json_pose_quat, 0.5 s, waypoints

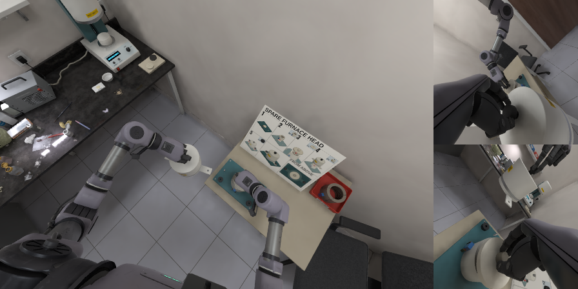R 378 -64 949, 28 -9 -96, 34 94 1, 16, tips 15 29 124, 22 60 125, 5 61 125, -12 43 55, -28 40 51. L 371 226 1087, 27 -18 -95, 22 97 -12, 23, tips 14 -27 124, 22 -66 126, 5 -65 125, -12 -43 55, -28 -40 51. Base. Camera 213 18 1781, 34 11 -93, 31 -95 0
{"right": {"position": [0.378, -0.064, 0.949], "rotation": [0.146, 0.171, 0.974, -0.023], "gripper": 0.016, "thumb": [0.015, 0.029, 0.124], "index": [0.022, 0.060, 0.125], "middle": [0.005, 0.061, 0.125], "ring": [-0.012, 0.043, 0.055], "little": [-0.028, 0.040, 0.051]}, "left": {"position": [0.371, 0.226, 1.087], "rotation": [0.144, 0.102, 0.981, -0.076], "gripper": 0.023, "thumb": [0.014, -0.027, 0.124], "index": [0.022, -0.066, 0.126], "middle": [0.005, -0.065, 0.125], "ring": [-0.012, -0.043, 0.055], "little": [-0.028, -0.040, 0.051]}, "base": [0.000, 0.000, 0.000]}

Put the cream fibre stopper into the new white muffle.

{"right": {"position": [0.381, -0.058, 0.947], "rotation": [0.145, 0.172, 0.974, -0.021], "gripper": 0.001, "thumb": [0.017, 0.046, 0.119], "index": [0.021, 0.052, 0.123], "middle": [0.005, 0.053, 0.122], "little": [-0.027, 0.040, 0.051]}, "left": {"position": [0.371, 0.226, 1.088], "rotation": [0.143, 0.102, 0.981, -0.077], "gripper": 0.008, "thumb": [0.019, -0.067, 0.106], "index": [0.020, -0.042, 0.116], "middle": [0.005, -0.047, 0.116]}}
